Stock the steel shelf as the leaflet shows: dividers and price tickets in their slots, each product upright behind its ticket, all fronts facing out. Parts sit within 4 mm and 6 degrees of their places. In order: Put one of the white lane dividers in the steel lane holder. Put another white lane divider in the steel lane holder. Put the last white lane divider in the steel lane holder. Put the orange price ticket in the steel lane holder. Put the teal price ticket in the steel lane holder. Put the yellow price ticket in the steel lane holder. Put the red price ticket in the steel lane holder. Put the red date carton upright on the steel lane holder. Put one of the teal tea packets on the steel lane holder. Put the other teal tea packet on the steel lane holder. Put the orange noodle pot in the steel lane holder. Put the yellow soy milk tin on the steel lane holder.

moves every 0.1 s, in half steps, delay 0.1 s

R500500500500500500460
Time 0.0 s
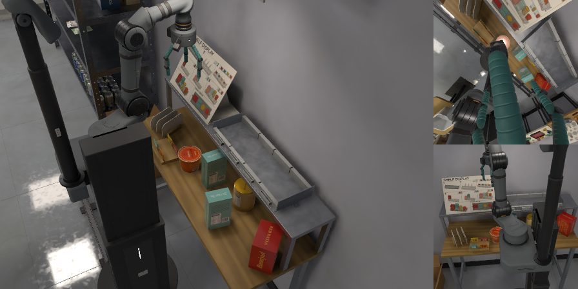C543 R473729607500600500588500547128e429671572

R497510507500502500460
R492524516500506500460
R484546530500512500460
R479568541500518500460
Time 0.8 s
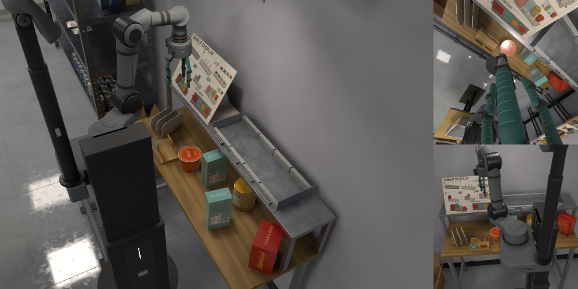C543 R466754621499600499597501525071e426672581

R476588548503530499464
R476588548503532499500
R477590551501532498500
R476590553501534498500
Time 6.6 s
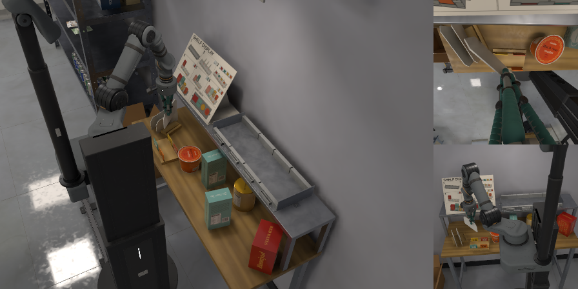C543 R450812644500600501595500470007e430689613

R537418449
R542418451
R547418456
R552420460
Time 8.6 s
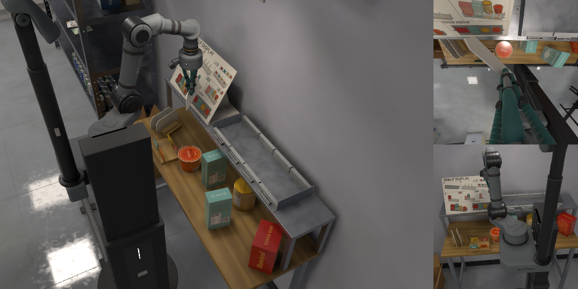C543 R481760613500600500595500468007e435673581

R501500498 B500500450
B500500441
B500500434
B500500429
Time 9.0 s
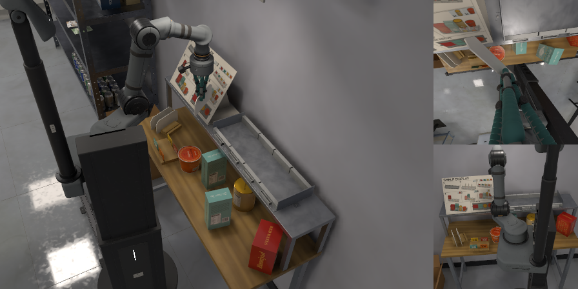C543 R495760600500600500588500453007e445673576

B500500425
B500500424
B500500424
B500500427
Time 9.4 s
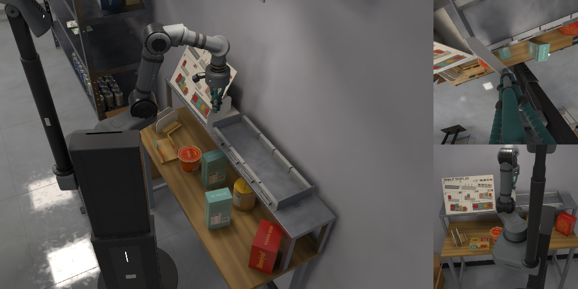C543 R512760576499600500573501432007e456673566

B500500431
B500500437
B500500445
B500500454
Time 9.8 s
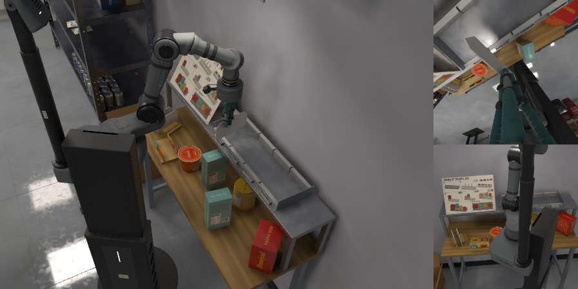C543 R520760557499600501560501420007e464673556

B500500464
B500500476
R500500500498500499500 B500500488
hold
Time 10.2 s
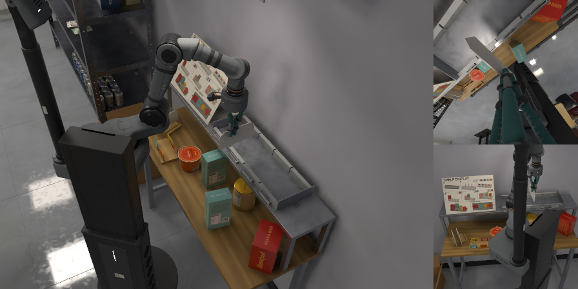C543 R523760546500600500552501415007e467673552

hold
hold
hold
R503500499
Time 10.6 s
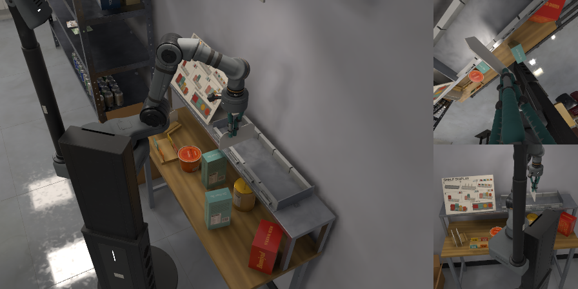C543 R523760546500600500552500415007e466673552

R517504492
R535508485
R561514477500502500500
R582522470
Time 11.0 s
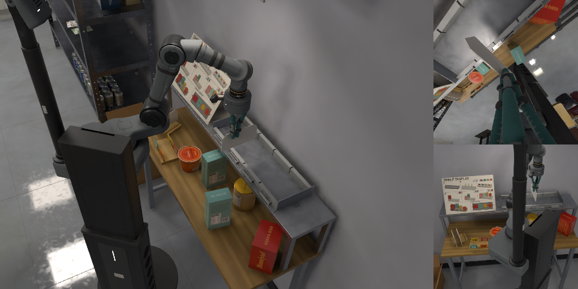C543 R528762544499600500552500414007e475675550

R589530464501504498500
R590536462
R588542466500502496500
R588546468500502496500
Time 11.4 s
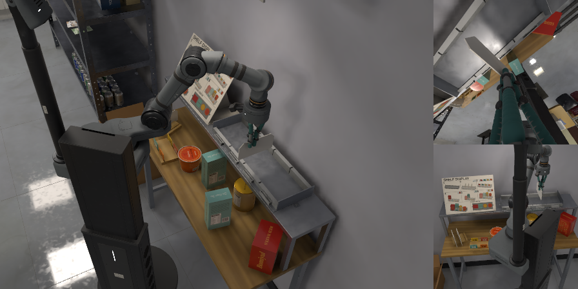C543 R547769536498600500550501413007e494686543

R582550470
R575552471500502496500
R557544478
R535534485
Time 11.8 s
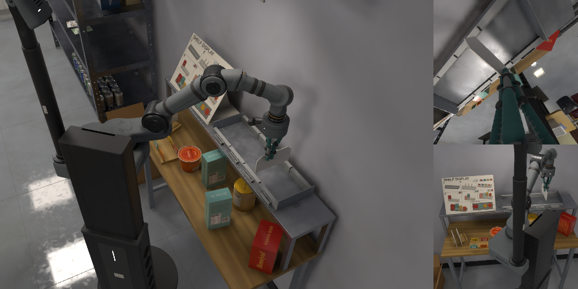C543 R564780530499600499548500412007e508699537

R516518494
hold
R500498500
hold
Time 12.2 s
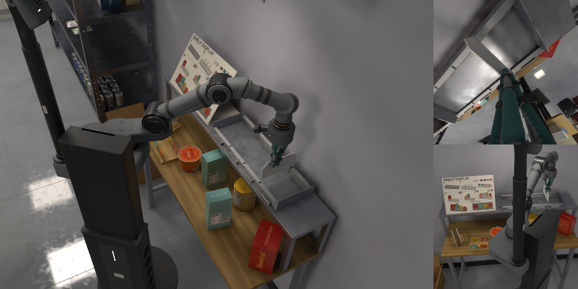C543 R567783528500600499548499412007e510701537

hold
R494504499501502503500
R488510501
R491514500501502503500
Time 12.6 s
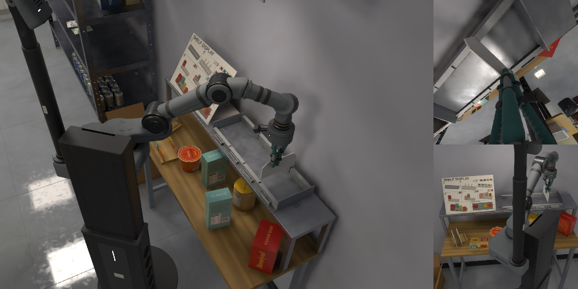C543 R566784528499600500547500412007e509701537

R497514501
R500514500
R500514500
R502516501
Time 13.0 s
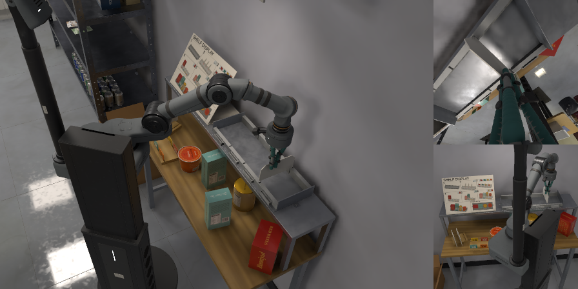C543 R566787528498600500547501412007e510702537

R504520502
R504526502
R500530500
R500524500
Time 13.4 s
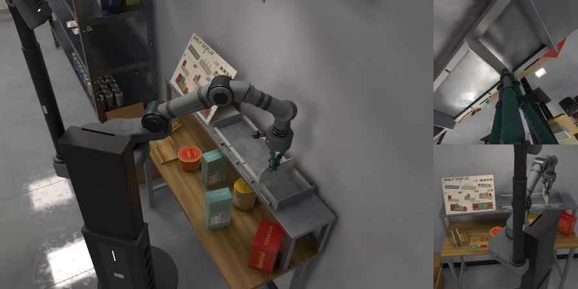C543 R566793529498600500547501412007e511704537

R500516500
R498510499
hold
hold
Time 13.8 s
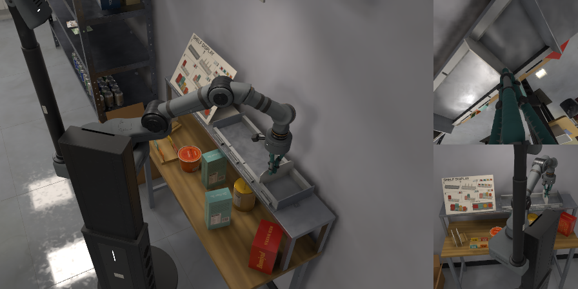C543 R566795529499600500547501412007e511704537

hold
R500504500500500500511
hold
hold
hold
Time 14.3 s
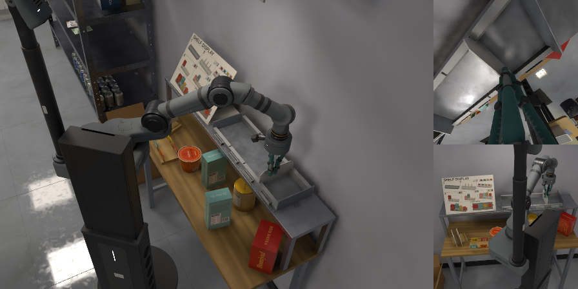C543 R566795529499600500547501412018e511704537

R500498500
hold
hold
hold
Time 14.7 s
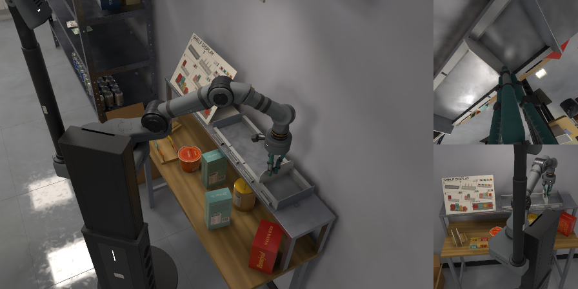C543 R566795529499600500547501412018e511704537

R500480500
R499460502
R495452506
R484456515
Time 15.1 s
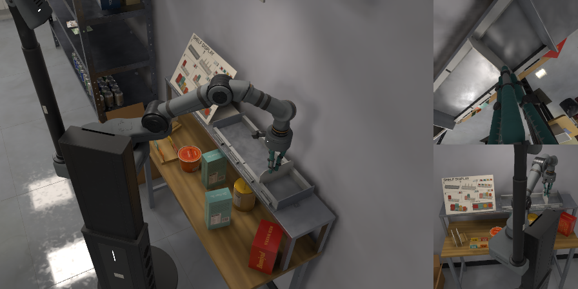C543 R565787529499600500547501412018e510701537

R465468539499498502500
R443482562499496502518
R427492577500494500500
R421494580500494500500
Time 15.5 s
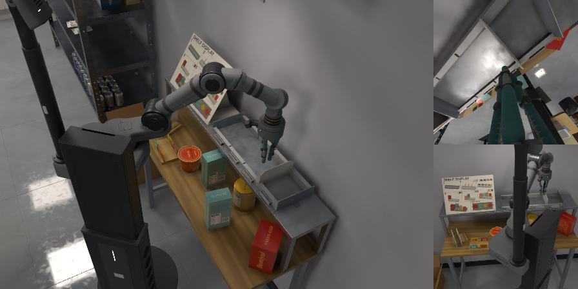C543 R552784543500600500550500414026e499691546

R422498579499494502500
R423502577499494502500
R423506577501494503500
R422508579501494503500
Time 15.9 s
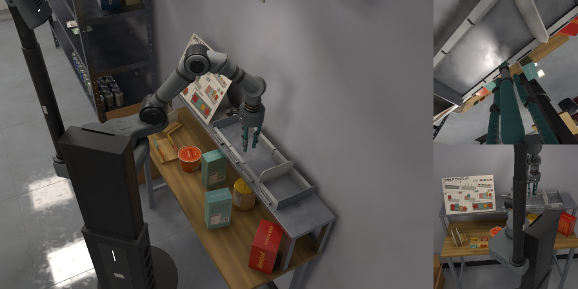C543 R535784561500600501554500416036e486683558

R423510577499494502500
R423514577499494502500
R422518574499492502500
R422522574499492502500
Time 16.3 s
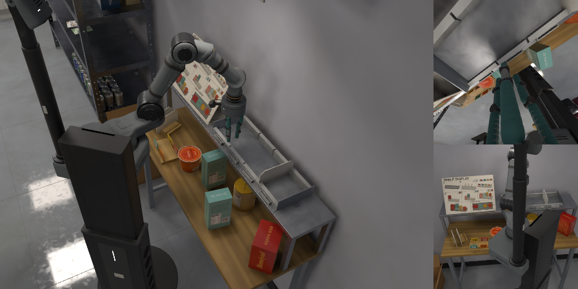C543 R520787575500600500558500419036e474679568

R423528572501492503500
R424532573502492501500
R427536572500492500500
R425538571500492500500
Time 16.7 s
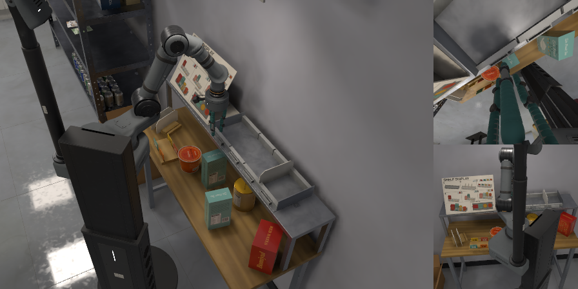C543 R504794591500600500563500422036e466678579

R427542572502492501500
R432544572502492501500
R433546575500492500500
R434546575500492500500
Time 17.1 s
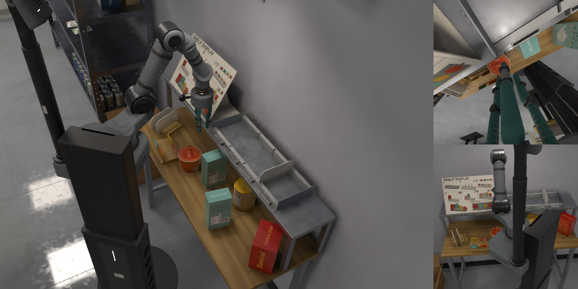C543 R488804607500600499567500426036e461681592

R436548576502492501500
R438546577502492501500
R441546581500492500500
R442544583500494500500
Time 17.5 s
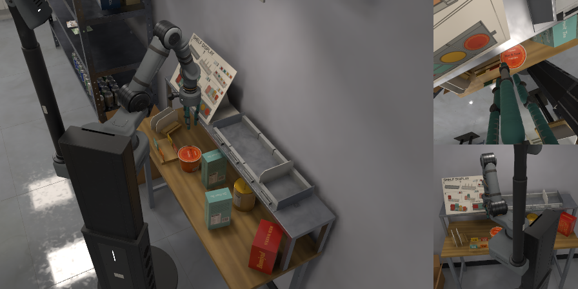C543 R475815625500600499572499430036e456688608

R444544584503494499500
R444542584503494499500
R445542585502494501500
R446542588502494501500
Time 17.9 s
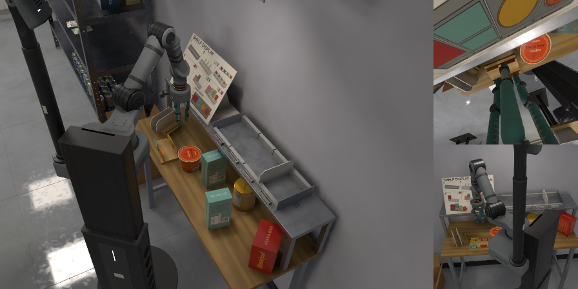C543 R462824643500600499575499433036e448698623

R448542588503496499500
R448542588503496499500
R448542588
R451542587
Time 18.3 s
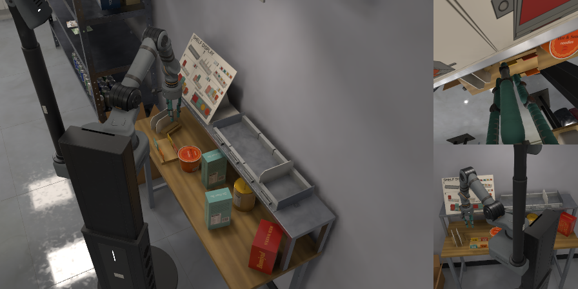C543 R449835665500600498576499435036e439710635

R454542586
R458542582
R468536565
R478528543
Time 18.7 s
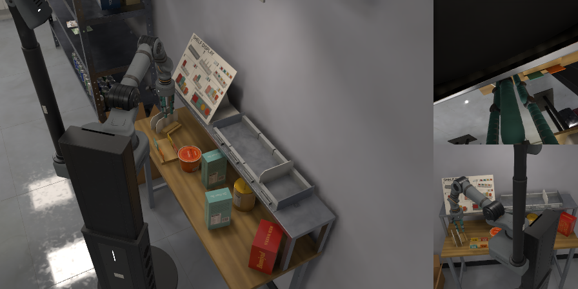C543 R441844681500600498576499435036e431725643

R493514521
R499504506
hold
hold
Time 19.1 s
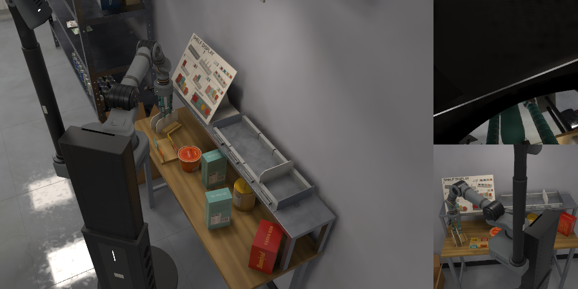C543 R440845682500600499576499435036e430728644

R499510502502498501500
R498524504
R499536502502498501500
R500540500
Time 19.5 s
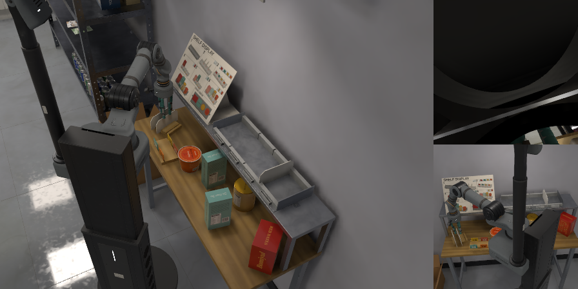C543 R440850683500600500577500436036e431732645

R502538501502500501500
R500530500
R500516500
hold
